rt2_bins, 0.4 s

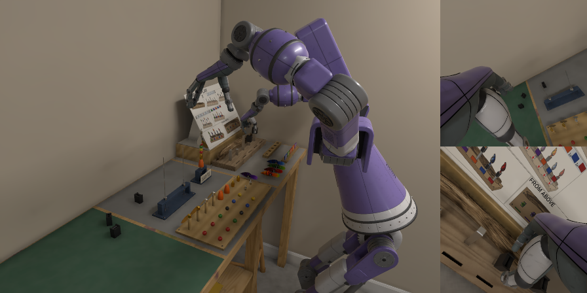R 501 -486 111, -20 -15 -97, 98 -12 -19, 24, tips 15 20 124, 15 74 126, 6 43 74, -10 40 65. L 433 299 463, 0 0 -100, -100 0 0, 96, tips 15 12 123, 21 -106 124, 4 -106 125, -13 -107 122. Base. Camera 109 1154 711, 30 -87 -38, -94 -34 3

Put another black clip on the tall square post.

0 100 175 154 124 117 45 191 128 128 128 128 128 128 128 128 128 128 128 128 128 128 128 128 128 128 0 128 128 128 128 128 128 128 128 128 128 128 128 128 128 128
